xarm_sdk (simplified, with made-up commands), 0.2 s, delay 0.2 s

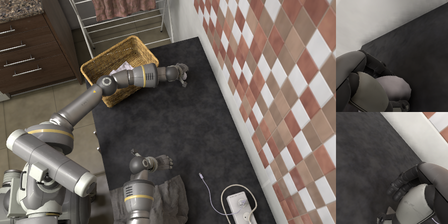R 690 75 108, 0 0 -100, 94 34 0, 28, tips 13 19 104, 18 60 106, 3 60 105, -10 60 103, -23 61 92. L 845 572 19, -1 9 -100, -64 -76 -6, 22, tips 15 -18 104, 17 -53 105, 3 -54 105, -11 -51 103, -23 -50 92. Camera 708 -334 1529, 2 42 -91, 99 -10 -2
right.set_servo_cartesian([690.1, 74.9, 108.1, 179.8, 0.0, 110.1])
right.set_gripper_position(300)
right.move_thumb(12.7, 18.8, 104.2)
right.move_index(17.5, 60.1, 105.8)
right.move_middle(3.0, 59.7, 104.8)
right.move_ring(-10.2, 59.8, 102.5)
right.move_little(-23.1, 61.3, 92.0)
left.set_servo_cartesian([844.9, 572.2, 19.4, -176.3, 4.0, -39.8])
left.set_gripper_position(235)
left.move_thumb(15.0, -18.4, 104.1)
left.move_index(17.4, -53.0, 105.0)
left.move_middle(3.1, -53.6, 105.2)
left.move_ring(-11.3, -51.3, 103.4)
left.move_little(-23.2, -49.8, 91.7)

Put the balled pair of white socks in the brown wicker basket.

right.set_servo_cartesian([690.0, 75.0, 108.2, 179.8, 0.0, 110.1])
right.set_gripper_position(303)
right.move_thumb(12.7, 18.3, 104.4)
right.move_middle(3.0, 59.6, 104.8)
right.move_ring(-10.2, 59.9, 102.5)
right.move_little(-23.8, 61.5, 91.9)
left.set_servo_cartesian([841.9, 572.6, 42.0, -176.3, 4.0, -39.8])
left.set_gripper_position(80)
left.move_thumb(14.2, -36.7, 99.6)
left.move_index(17.0, -43.5, 102.2)
left.move_middle(3.4, -47.3, 103.1)
left.move_ring(-10.2, -45.5, 101.5)
left.move_little(-23.1, -49.0, 91.6)
